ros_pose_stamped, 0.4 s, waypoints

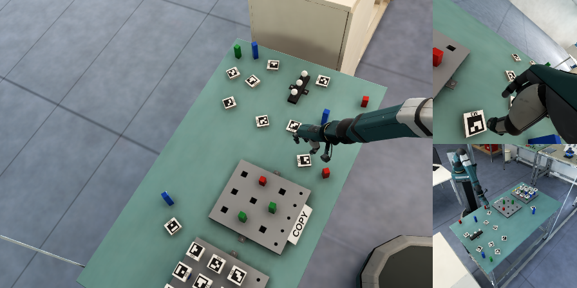R 609 317 108, 0 9 -100, 93 38 3, 29, tips 16 16 124, 15 77 125, 7 43 74. Base. Camera 120 678 1322, 47 -7 -88, -40 -90 -15
pose: {position: {x: 0.6092, y: 0.3173, z: 0.1081}, orientation: {x: -0.557, y: -0.829, z: -0.036, w: 0.026}}
gripper: {position: 0.0290}
thumb: {thumb_x: 0.0156, thumb_y: 0.0161, thumb_z: 0.1242}
index: {index_x: 0.0154, index_y: 0.0769, index_z: 0.1254}
middle: {middle_x: 0.0065, middle_y: 0.0433, middle_z: 0.0739}
base: {forward: 0.0000, left: 0.0000, turn_left: 0.000}

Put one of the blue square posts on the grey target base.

pose: {position: {x: 0.7028, y: 0.1728, z: 0.1140}, orientation: {x: -0.578, y: -0.815, z: 0.020, w: -0.028}}
gripper: {position: 0.0293}
thumb: {thumb_x: 0.0157, thumb_y: 0.0162, thumb_z: 0.1242}
index: {index_x: 0.0154, index_y: 0.0770, index_z: 0.1253}
middle: {middle_x: 0.0065, middle_y: 0.0436, middle_z: 0.0735}
